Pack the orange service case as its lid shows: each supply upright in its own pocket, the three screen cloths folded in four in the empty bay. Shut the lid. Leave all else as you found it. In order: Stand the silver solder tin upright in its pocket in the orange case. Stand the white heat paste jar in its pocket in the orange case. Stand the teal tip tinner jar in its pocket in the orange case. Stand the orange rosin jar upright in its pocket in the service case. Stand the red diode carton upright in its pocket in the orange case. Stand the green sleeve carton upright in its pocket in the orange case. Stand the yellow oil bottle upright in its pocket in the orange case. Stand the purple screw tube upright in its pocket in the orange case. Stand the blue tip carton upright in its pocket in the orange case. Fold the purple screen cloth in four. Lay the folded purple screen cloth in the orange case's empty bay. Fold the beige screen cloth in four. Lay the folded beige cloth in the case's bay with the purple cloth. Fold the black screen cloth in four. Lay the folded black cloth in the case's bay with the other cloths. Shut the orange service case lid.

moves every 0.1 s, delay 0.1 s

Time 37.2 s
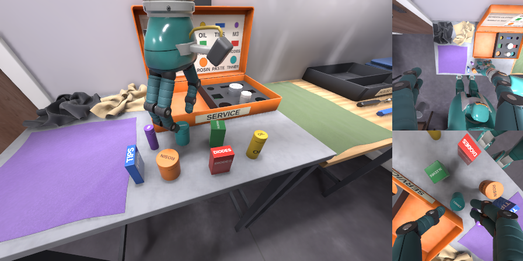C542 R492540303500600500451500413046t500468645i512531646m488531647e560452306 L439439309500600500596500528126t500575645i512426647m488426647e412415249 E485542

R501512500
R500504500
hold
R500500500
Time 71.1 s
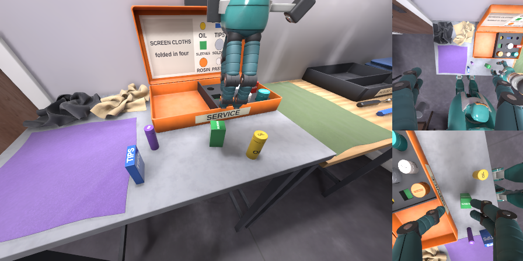C542 R513529304500600500501500400046t500468646i512531647m488531647e582443302 L439440309500600500596500528126t500575645i512426647m488426647e412415249 E485542

R494518492500501500500
R499513499
R500505500
hold
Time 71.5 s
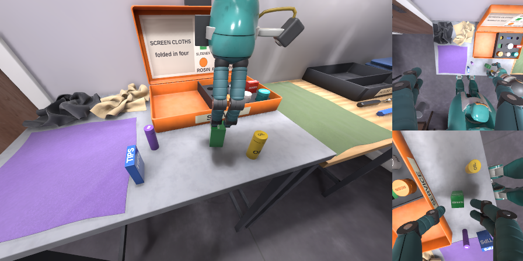C542 R511534302500600500500500400046t500468646i512531647m488531647e580446303 L439439309500600500596500528126t500575645i512426647m488426647e412415249 E485542

hold
R501510500500501500500
R501521500
R500524500
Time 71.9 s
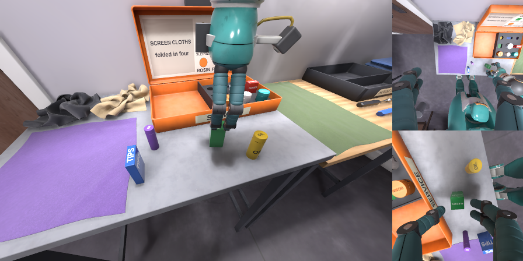C542 R511538302500600500499500400046t500468646i512531647m488531647e579449304 L439440309500600500596500528126t500575645i512426647m488426647e412415249 E485542

R500519501
R500511501
hold
hold
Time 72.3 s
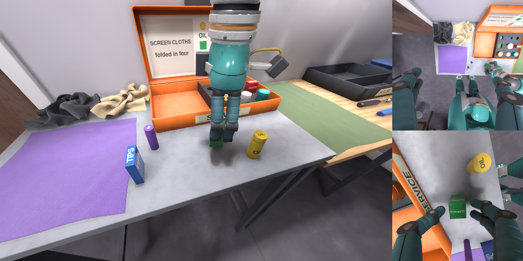C542 R511544302500600500499500400046t500468646i512531647m488531647e578452305 L439439309500600500596500528126t500575645i512426647m488426647e412415249 E485542

hold
Rt500505500i500494500m500495500
hold
Rt500506500i500494500m500495500
Rt500506500i500494500m500495500
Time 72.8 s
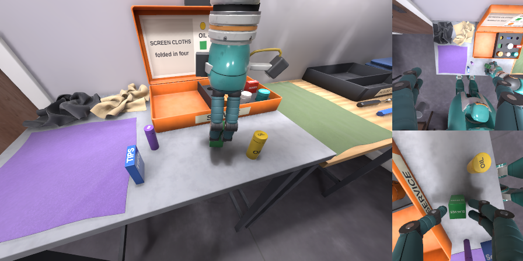C542 R511544302500600500499500400036t500473646i512526647m488526646e578452305 L439440309500600500596500528126t500575645i512426647m488426647e412415249 E485542

Rt500506500i500494500m500495500
Rt500506500i500494500m500495500
Rt500503500i500497500m500495500
Rt500502499i500498499m500499500
Rt500506498i500495498m500497499
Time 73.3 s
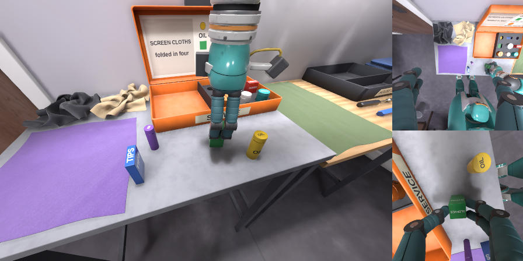C542 R511544302500600500499500400027t500478646i512522647m488522647e578452305 L439440309500600500596500528126t500575645i512426647m488426647e412415249 E485542

Rt500509497i500493498m500495498
Rt500510497i500492498m500494498
Rm500494498
hold
